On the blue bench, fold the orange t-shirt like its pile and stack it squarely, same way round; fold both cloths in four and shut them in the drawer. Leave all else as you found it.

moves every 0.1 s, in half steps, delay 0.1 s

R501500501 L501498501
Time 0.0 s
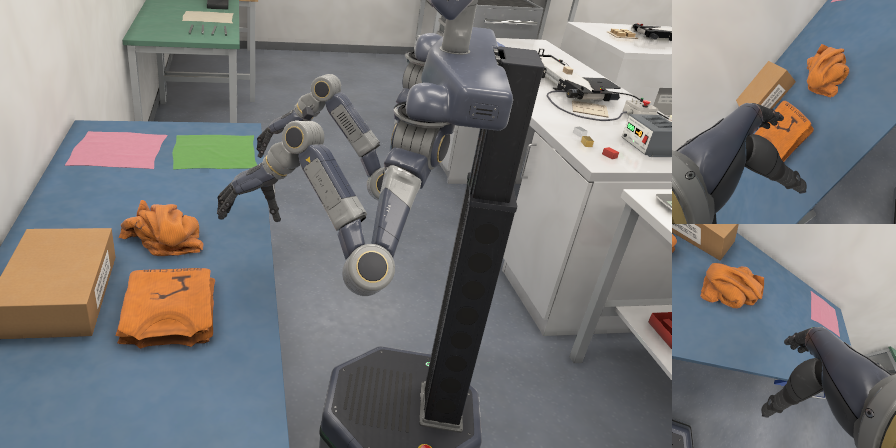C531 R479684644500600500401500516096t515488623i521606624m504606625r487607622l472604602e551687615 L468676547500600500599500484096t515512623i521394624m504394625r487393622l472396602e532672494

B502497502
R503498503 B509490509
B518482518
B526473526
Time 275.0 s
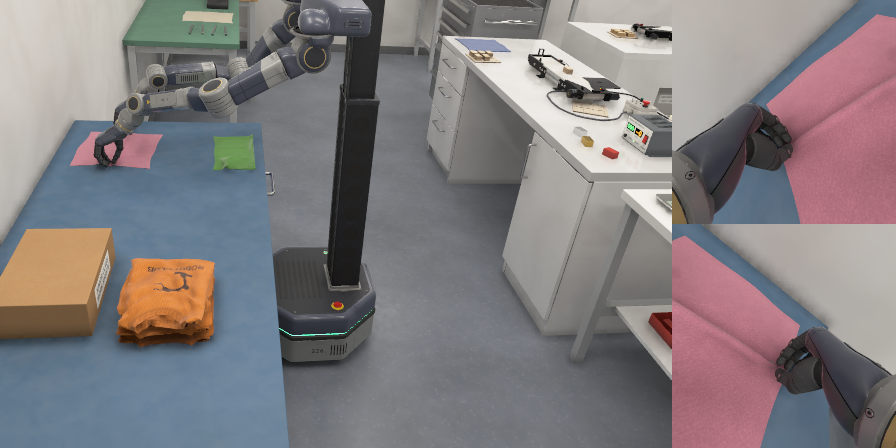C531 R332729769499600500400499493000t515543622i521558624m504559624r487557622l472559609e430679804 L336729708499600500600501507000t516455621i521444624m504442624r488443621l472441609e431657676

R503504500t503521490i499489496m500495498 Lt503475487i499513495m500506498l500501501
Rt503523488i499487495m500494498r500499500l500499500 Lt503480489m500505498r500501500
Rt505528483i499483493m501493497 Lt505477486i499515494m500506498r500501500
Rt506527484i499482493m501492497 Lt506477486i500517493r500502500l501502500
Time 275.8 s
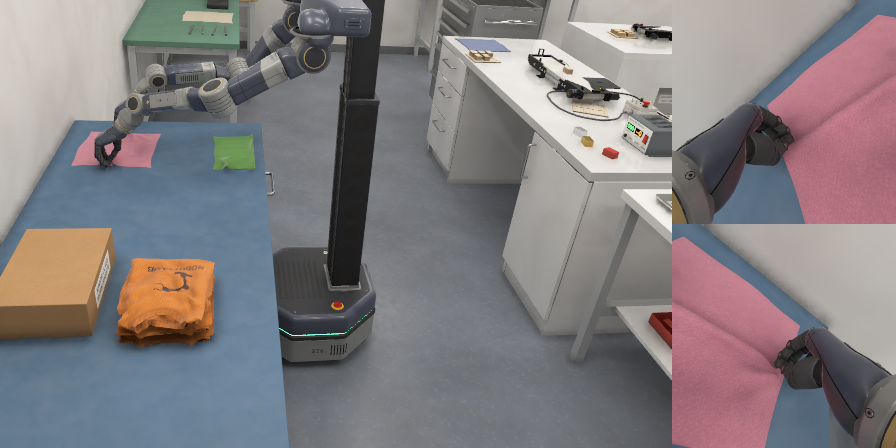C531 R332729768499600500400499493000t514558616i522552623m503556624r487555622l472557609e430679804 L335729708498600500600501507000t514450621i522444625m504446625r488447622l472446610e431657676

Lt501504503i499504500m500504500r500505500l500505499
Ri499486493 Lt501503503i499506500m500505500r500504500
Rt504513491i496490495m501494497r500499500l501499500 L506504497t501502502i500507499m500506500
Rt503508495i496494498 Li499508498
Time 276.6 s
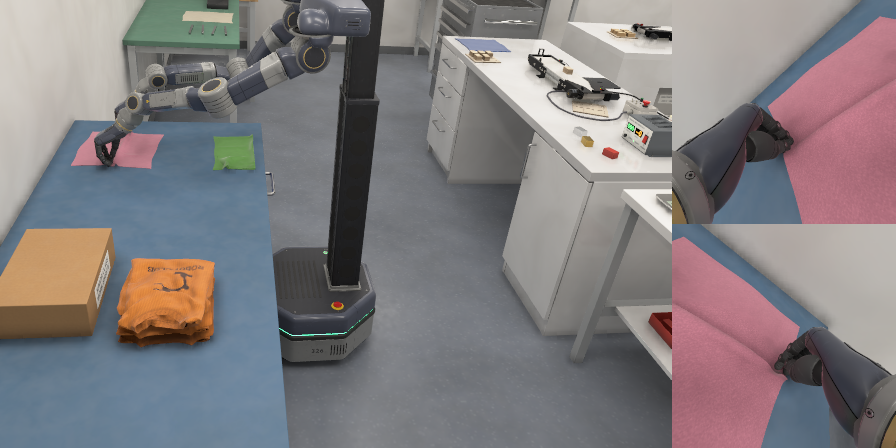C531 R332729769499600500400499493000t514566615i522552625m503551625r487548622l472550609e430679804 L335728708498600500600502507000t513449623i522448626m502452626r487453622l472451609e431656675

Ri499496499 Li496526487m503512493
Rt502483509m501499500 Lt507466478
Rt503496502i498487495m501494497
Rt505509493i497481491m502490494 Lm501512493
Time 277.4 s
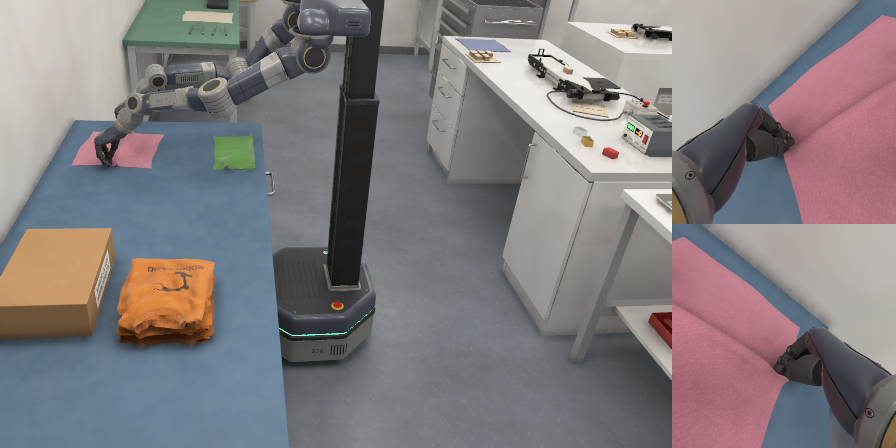C531 R332729768499600500400499493000t513566614i521546624m503546623r487547622l472549609e430679804 L335729707499600500600501507000t515446622i523449626m504453625r487453622l472451609e431656675

Rm502493496
Ri498482490m502493496
Rt507514491
hold
Rt506513491
Rt506513491
Ri498483491
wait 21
R503494500t506512492i498484491 L504500501t506468480i495524488
R503490500t504501499i499491495m501498498r500502500l500502500 L504494501500500497500t504480489i496518492m501507496r500499500l500499500
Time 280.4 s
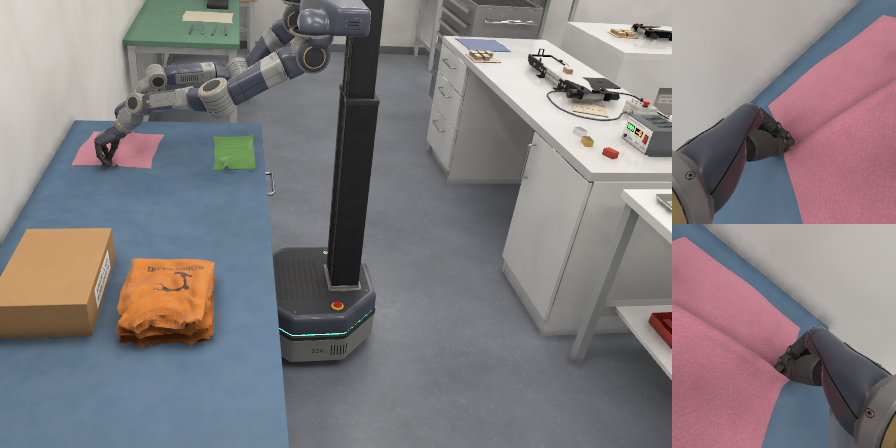C531 R332729768499600500400499493000t514566614i521546624m504545623r487547622l472549609e430679804 L335728708499600500600501507000t515446622i523449626m504453625r487453622l472451609e431656675

R501482501t502479508i500507501m500509501r500508500l499508500 L503484500t501505499i498502497m500493500r500492500l500491501
R501476501t501473510i499509502m500509502l500507500 L503476500t500510502i499501499m499497500r500496500l500496500
R503474500t501469510i499516502m500513502r500513500l500512500 L504474499t500519502i498492500m499491501r500489500l500490500
R504476499501500499500t500472511i500509502m500510503r500505500l501505500 L504476499499500499500t500514504i499498500m500495501r500496500l501497500
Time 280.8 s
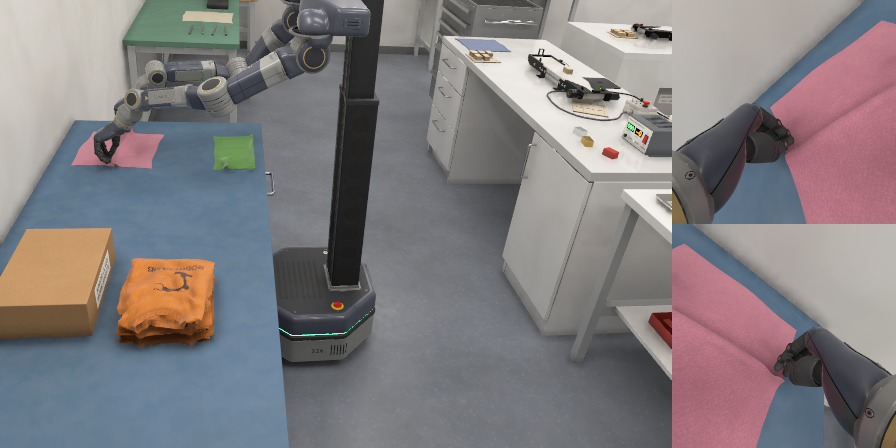C531 R332725769499600500400499493000t514564613i521547622m504547621r487556622l472557609e430679805 L335725707500600500600500507000t515449621i523446626m504450625r487447622l472445609e431655674

R503476500t501464511i501517503m500514503r500509500l500508500 L503476500t500521503i498491500m500485502r500492500l500489500
R503476500t500468513i501514504m499514505r500501500l500502500 L503476500t500508502i499499500m500496500r500498500l500497500
R501474501t499464513i502519503m499518505r500507500l500508500 L503476500t500511500i499491499m500490499r500490500l500492500
R501474501t499467514i502517504m499514505r501500500l500501500 L506476500t500502500i500498500m500499499r500497500l500498500
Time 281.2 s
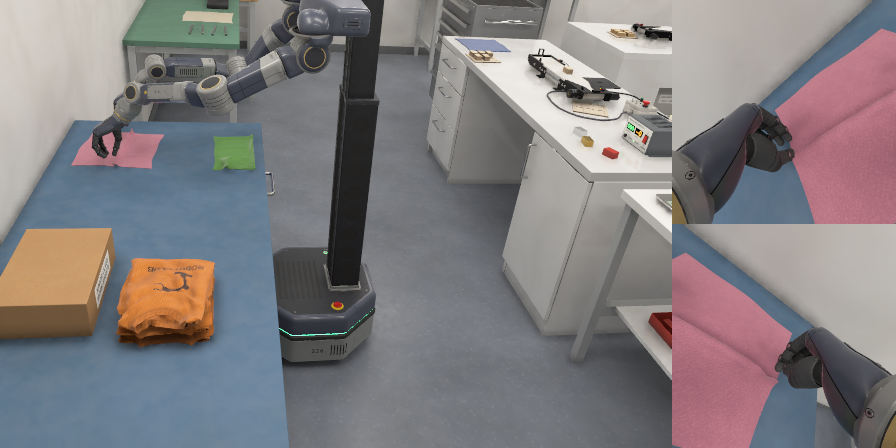C531 R332719769500600500400500493000t514563612i521546620m504553622r487562622l472564609e429678805 L335720707501600499600500507012t515467625i521440626m504439626r487440621l472437609e430653672

R501476501t498462514i503522504m500516503r500506500l500506500 L506478497t500508500i500492500m500492500r500492500l500492500
R503478500t499470510i502514503m500507501r500500499l500499500 L506480497t500502500i500497500m500498500r500498500l500497500
R503482500t499467508i503518503m500510501r500505500l500505500 L506484500t500505500i500495500m500495500r500495500l500495500
R503486500t500489501i499507501 L504488501r500497500
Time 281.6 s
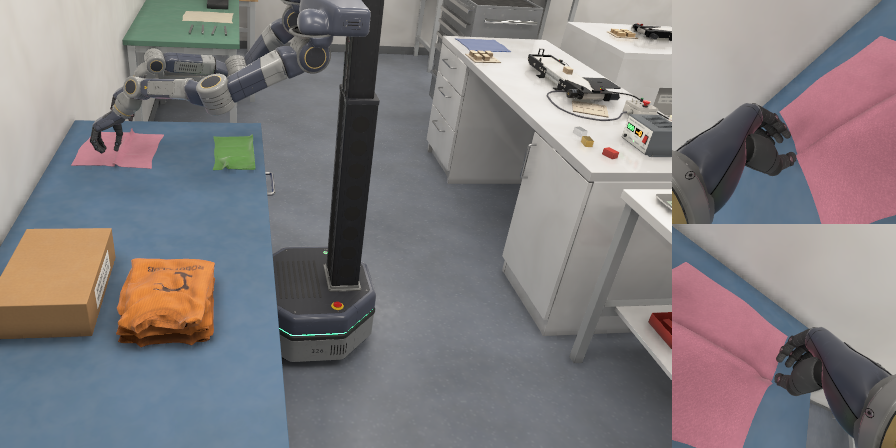C531 R332715769500600500400500493024t512528625i524566624m503567625r487566621l472568610e428677805 L336716707501600499600500507024t515472625i521434625m504434625r487433622l472431609e431652670

Rt501495500
Ri498501501
Ri499499500m501500500 L503498500
Rt501500499i499499500m501499500
Rt501501499i499499500
hold
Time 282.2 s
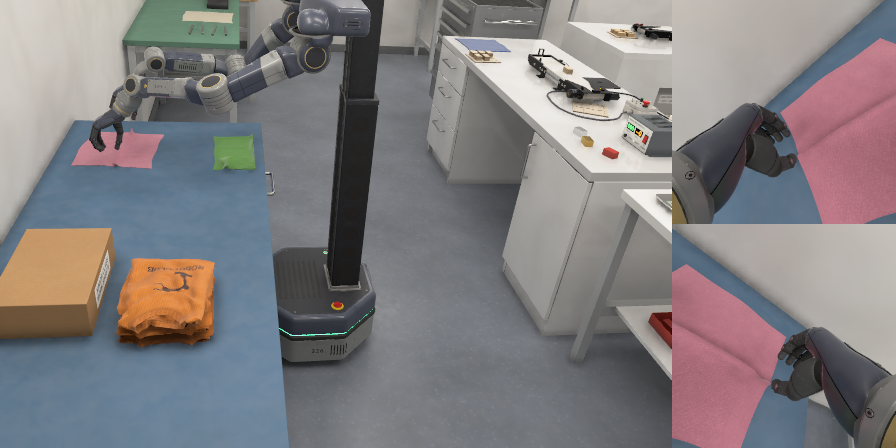C531 R332714769500600500400500493031t514524624i522570625m504569625r488569622l472571609e428677805 L336715707501600500600499507028t515475625i521432626m504431625r487431622l472429609e431652670

R501500501t501500500i499500501m500501501r500502500l500501500 L503500500t500502500i500498500m500498500r500498500l501498500
R501506501499500501500t501499500m500501500 L503506500501500501500
R504516501499500504500t501496500i499503500m500504500r500504500l500504500 L504514501501500504500t500503500i500497500m500497500r500497500l500497500
R507530501500500506500i500503500 L504526501500500506500t500504500i500497500m500497500r500497500l500497500e503510503
R506538500499500507500t500497500i500503500m500503500r500503500l500504500 L506536503500500508500i500497500l500497500e503514506
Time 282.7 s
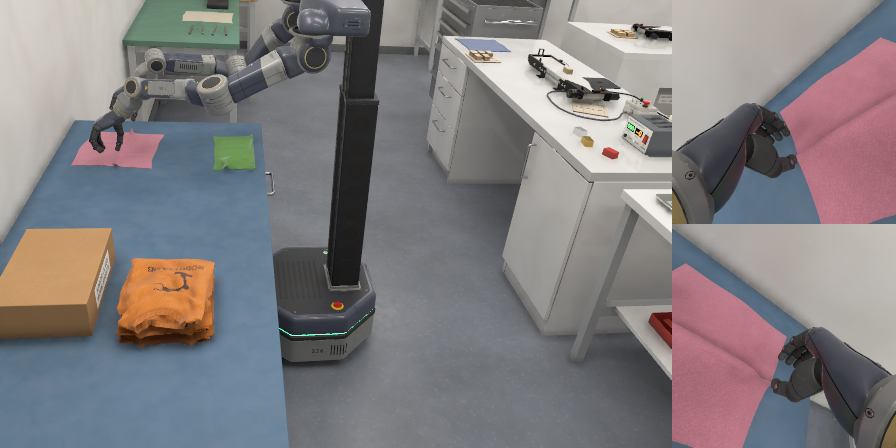C531 R332717769498600500400498493035t515522624i521571625m504572625r488572622l472574610e430679805 L336717707499600500600501507033t514477624i521429626m504429625r487428622l473426609e431653670

R504542501t500498500i500502500m500502500 L504540501t501503500i500497500m500498500r500498500
R503542500500500503500 L503538500500500503500
R503534500 L503530500m500499500l500499500
R503520500 L503520500
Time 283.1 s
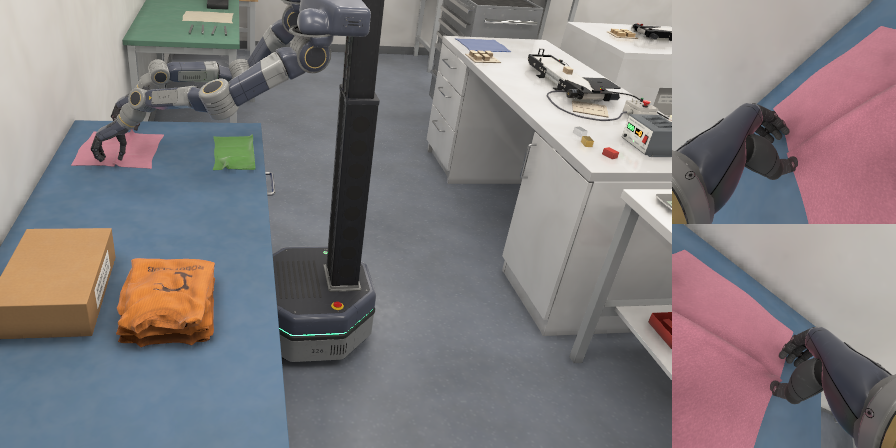C531 R332727769495600499400495493039t515520624i521574625m504574625r488574622l472576610e432681805 L336726707495600500600505507039t515480624i521426626m504426625r487426622l473424609e432657672

R503508500 L504510501
hold
hold
Lt500501500
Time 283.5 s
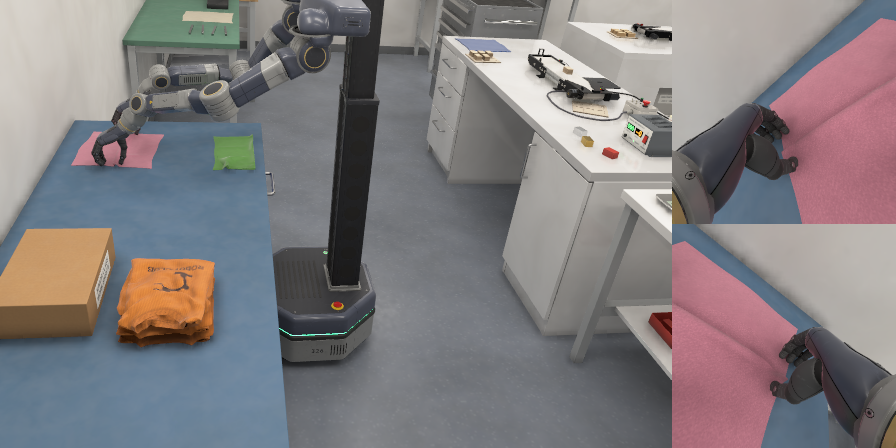C531 R332728769495600499400495493040t515520624i521574625m504574625r488574622l472577610e432682805 L336728707495600500600505507039t515480624i521426626m504426625r487426622l473424609e433658672

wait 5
R503502500
Lt499501500
hold
Rt501499500
Rt501500500r500497500l501497500 Lt500499500i500501500r500503500l500503500
Rt501506500i500497500m500499500r500494500l501494500 Lt501494499i500504499m500502499r500506500l500506500
Rt500502500i500498500m500498500r500498500l500498500 Lt500498500i500502500m500502500r500501500l500502500
Rt501507499i500496499r500497500l500497500 Lt501493499i500504499m500502500r500504500l500504500
